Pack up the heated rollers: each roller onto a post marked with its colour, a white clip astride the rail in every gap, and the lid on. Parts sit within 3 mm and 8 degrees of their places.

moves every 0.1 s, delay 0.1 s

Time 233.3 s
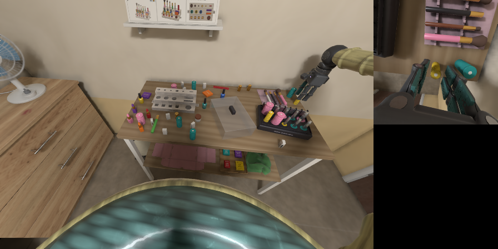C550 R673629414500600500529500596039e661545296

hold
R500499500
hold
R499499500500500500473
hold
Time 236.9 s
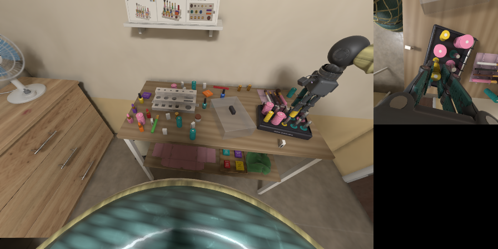C550 R627605363500600500529500596019e676535254

R499510500
R499511499501500500500
R499514499
R499520499
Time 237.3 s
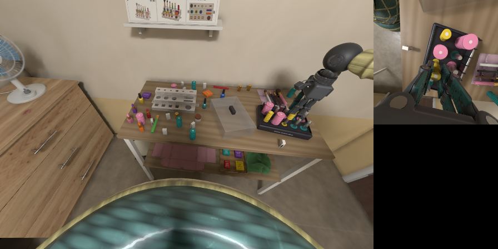C550 R626609363500600500529500596019e676536254

R499525499
R499523499e502509503
R499516499e502508502
R499508499
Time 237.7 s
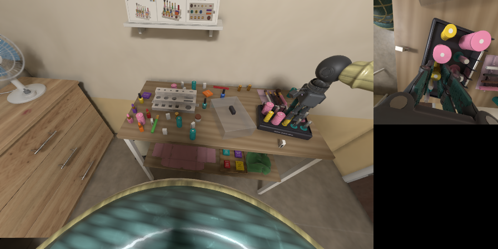C550 R626619363500600501529499596019e677539255

hold
hold
R499503499499500501526
hold
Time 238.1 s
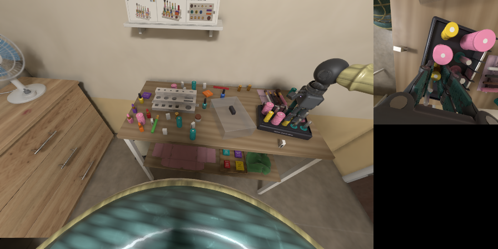C550 R626620363500600501529499596019e677540256

hold
hold
R500493501
R500483502
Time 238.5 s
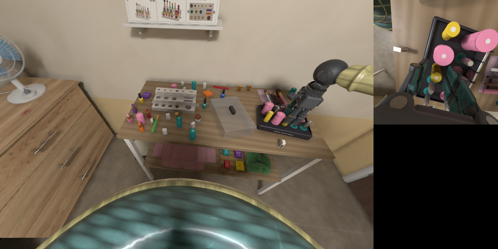C550 R626621362500600500529500596046e677540256

R506479512
R517484527
R525492540e491493525
R529497544e490496529
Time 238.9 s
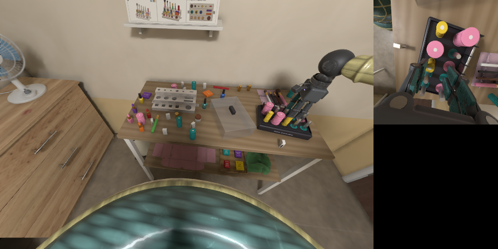C550 R630614369499600500529500596046e675537259

R529498544e488495531
R528498545501500499500e487497533
R528499545e486499534
R529500545e485501535
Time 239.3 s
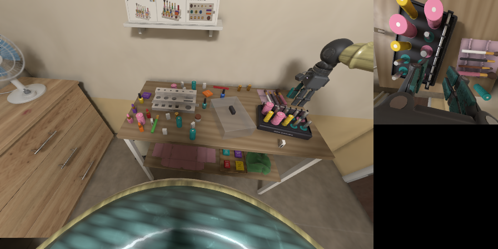C550 R643613388499600499529501596046e670535273

R530500545e483503537
R529500545e481505538
R528500545e480509539
R529502545501500498500e477511542
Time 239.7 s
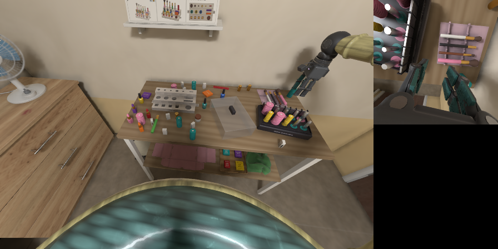C550 R655613407499600499529501596046e663536289

R527505542e476514541
R524507538
R520510531
R513514521
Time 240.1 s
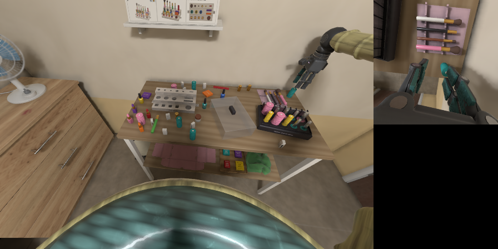C550 R667615426499600499529501596046e652543308

R507513511
R503507504
R501502500
R498500500
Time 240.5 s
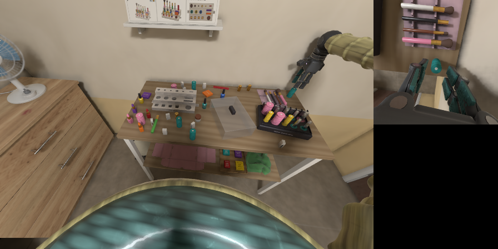C550 R671620432499600499529501596046e647548315

R499500500
hold
hold
hold
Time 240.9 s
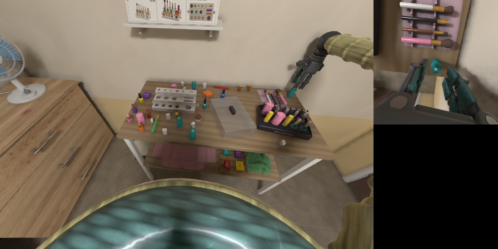C550 R671621432500600500529500596046e647548315

hold
R500507500
R500514500
R500517500
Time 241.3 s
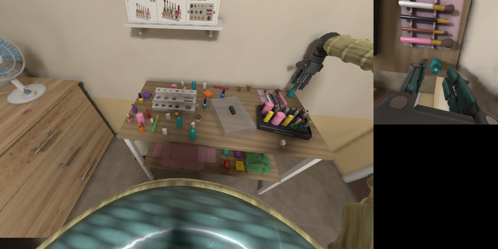C550 R672623432500600500529500596046e647548315

R500516500
R500514500
R499512500
R499507500
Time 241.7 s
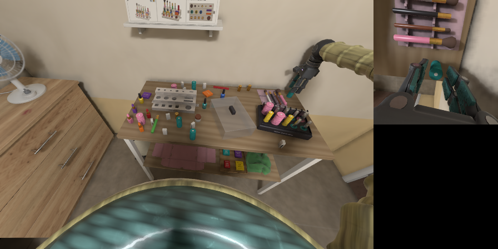C550 R672630432500600500529500596046e647551316

hold
hold
hold
hold
R500499500500500500472
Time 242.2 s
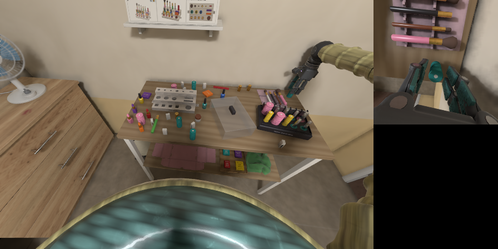C550 R672631432500600500529500596046e647552316

Re501503500
hold
hold
hold
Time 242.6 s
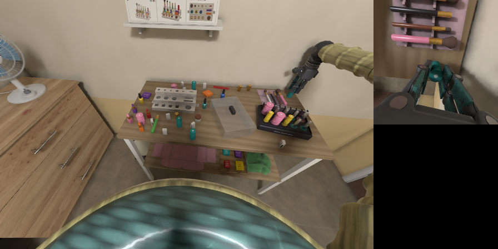C550 R672631432500600500529500596027e648553316

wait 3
R499494500
R499485500
R498472499
R497459497
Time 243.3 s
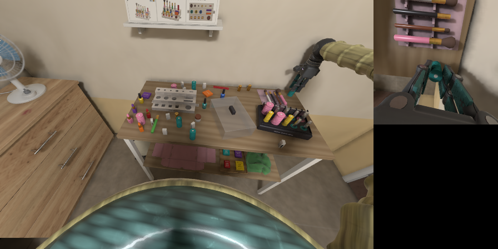C550 R672627432500600500529500596027e647551316

R494455490e506477486
R490457480e514475475
R485465470e521475464
R480474461
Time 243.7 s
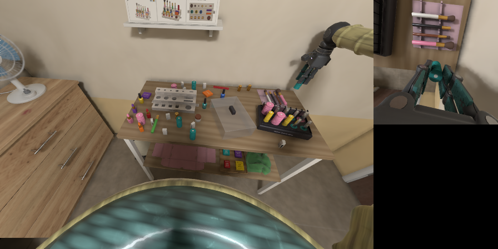C550 R669609426501600500529499596027e650541309

R477484456499500501500
R475492455
R475497454e523495458
R476500453e522500459
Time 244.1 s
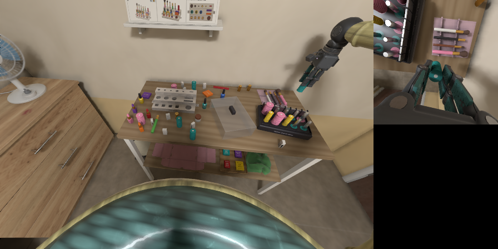C550 R659603407501600501529499596027e661532290

R476500453e519501461
R475500453498500502500e517501462
R476500456e515503465
R479501460e513505469
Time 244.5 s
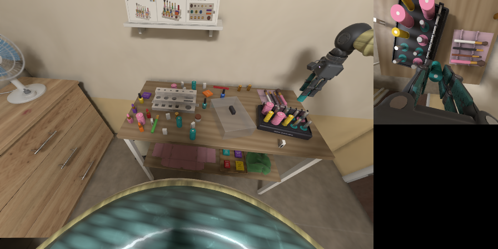C550 R649603387500600500529500596027e670532271

R482503467e510506475
R486504475e507506482
R490505484
R495505493
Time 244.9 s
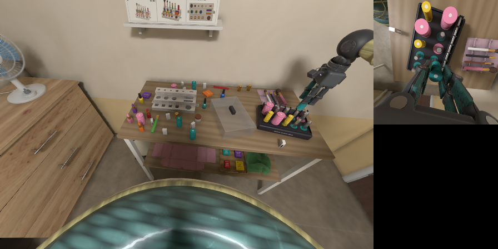C550 R642604374500600499529501596027e674534260

hold
R499501500
hold
hold
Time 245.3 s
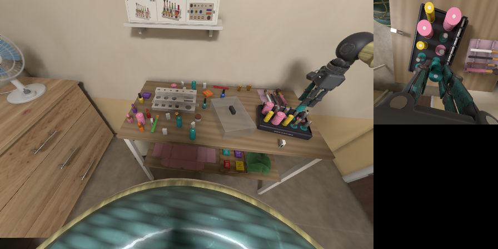C550 R641605373499600499529501596027e675535259

hold
R500504500501500499500
R500509500
R500512500
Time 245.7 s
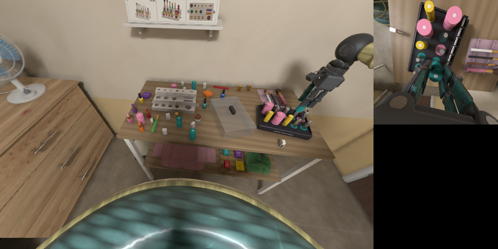C550 R642606373500600500529500596027e675535259

R500514500
R499520500
R499525499
R499523499
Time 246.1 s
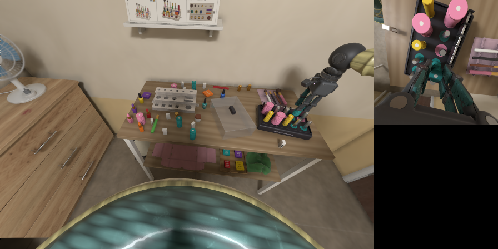C550 R642614373500600500529500596027e675537259

R499517500e502508502
R499509500
hold
hold
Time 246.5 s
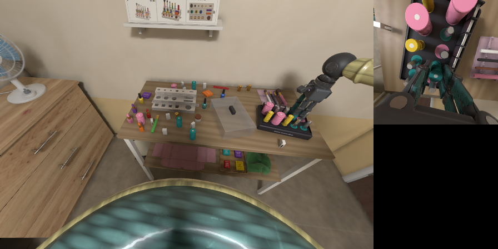C550 R642620373500600500529500596027e676540260

R499500499500500500519
hold
hold
hold
R499494500
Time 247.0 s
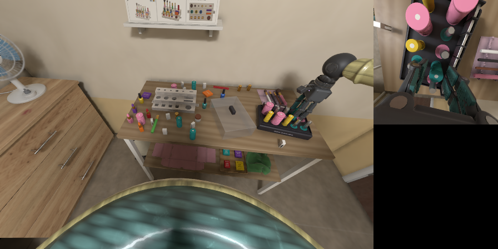C550 R641621373500600500529500596046e676540260

R498484500
R487479498
R468483495
R455490492e495491507
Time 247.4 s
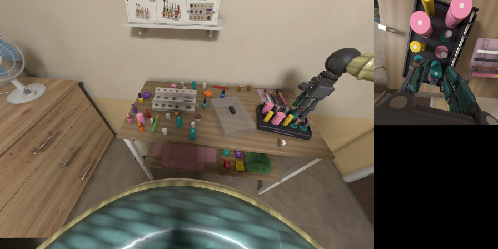C550 R639615373500600500529500596046e675538260

R450495491e494492511
R449498490e493490512
R448499491e491488515
R447499491e490488517
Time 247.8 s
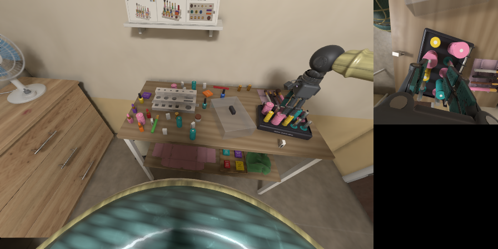C550 R619613369501600500529500596046e673533264

R447499490e488487519
R448500490e487486520
R448500490e485486522
R448500491e483485524
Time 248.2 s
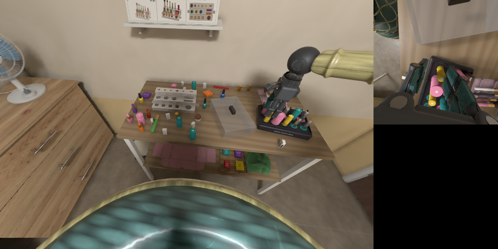C550 R596612365501600500529500596046e667527272

R448500491e481485525
R448499491e480485526
R447500490e479486527
R448500490e475486528
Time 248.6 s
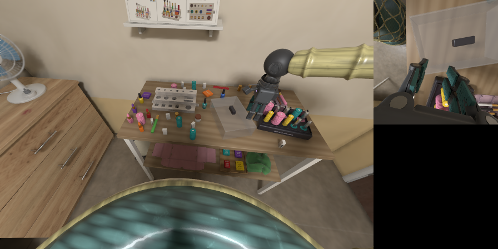C550 R574612361501600500529500596046e659520284

R448500491e473486529
R448499491e471485529
R447500490e468486530
R448500491e466487529
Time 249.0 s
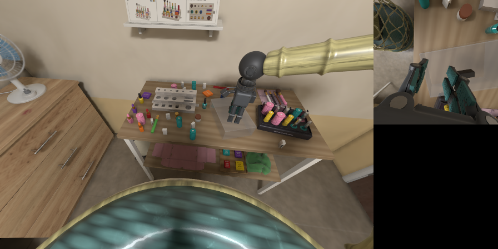C550 R551613357501600500529500596046e646513297

R448500491e464487528
R448501491e463489528
R448503490e461491528
R451505491e461493526
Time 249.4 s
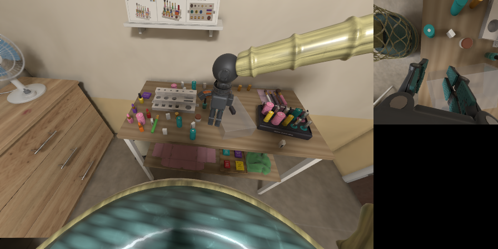C550 R529613352501600500529500596046e630507309

R455508493e463496525
R465511494
R477515497
R489514499
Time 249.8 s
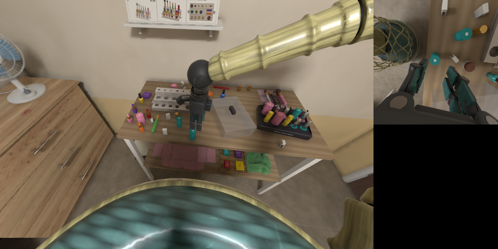C550 R511616349501600500529500596046e614505320

R496508500
R499503500500500501500
hold
hold
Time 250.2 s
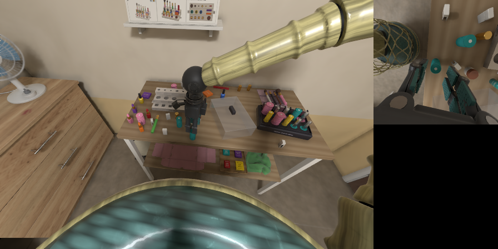C550 R507620349501600500530500596046e610506323

R500500500
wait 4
R501500500
hold
hold
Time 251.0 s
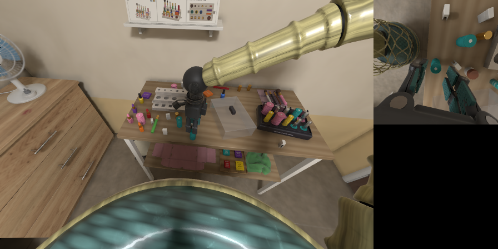C550 R508620349500600500529500596046e611506323

hold
R500507499
R501515499
R501518500e499510507
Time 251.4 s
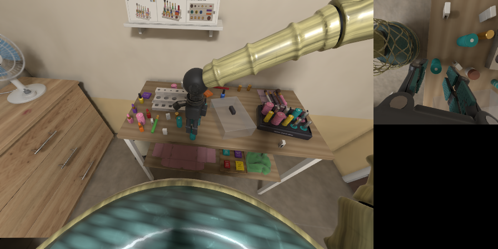C550 R508623348500600500530500596046e610506323

R500516500e499510507
R500514500e498507506
R500511500e498505505
R500507500
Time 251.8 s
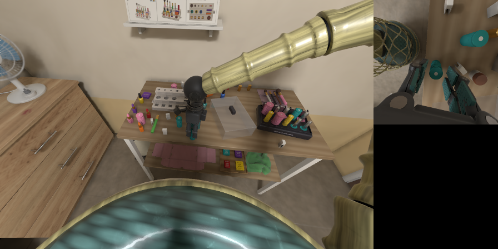C550 R508629349500600500530500596046e609510326

hold
hold
R499499499
hold
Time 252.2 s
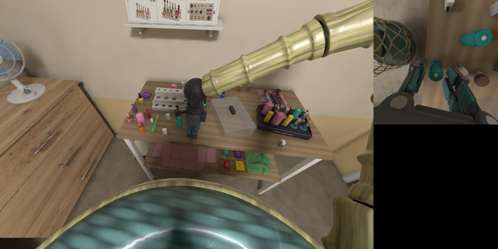C550 R508631349500600500530500596046e609511327

hold
R500500500500500500471
hold
hold
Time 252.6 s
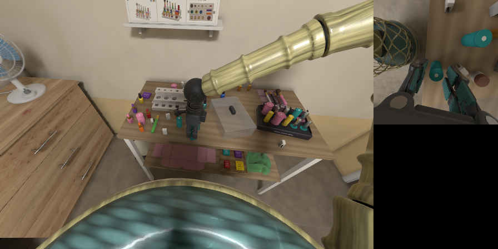C550 R508630348500600500529500596041e609511327

hold
hold
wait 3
R500495500
R500485500
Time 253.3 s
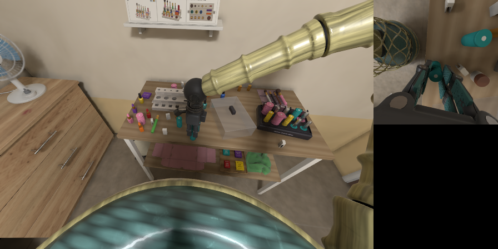C550 R508630348500600500530500596027e609511327

R501471500e508488487
R503459501e513485482
R511455503e519485477
R523457507e528488473
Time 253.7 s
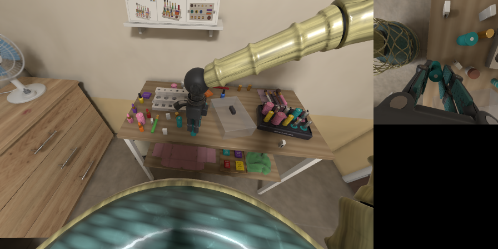C550 R509619349500600500529500596027e613506322

R534466510e535496472
R543477513e538502472
R549487514e540508472
R552493515e539511473
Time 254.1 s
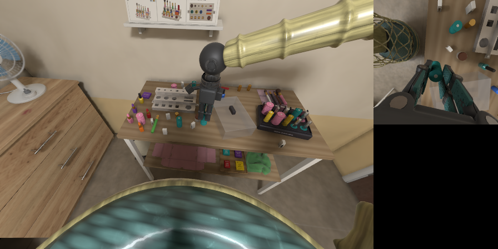C550 R523604353500600500529500596027e627504309

R552498515e536513475
R552500515e533515476
R552501514e531515475
R552501514e529515475
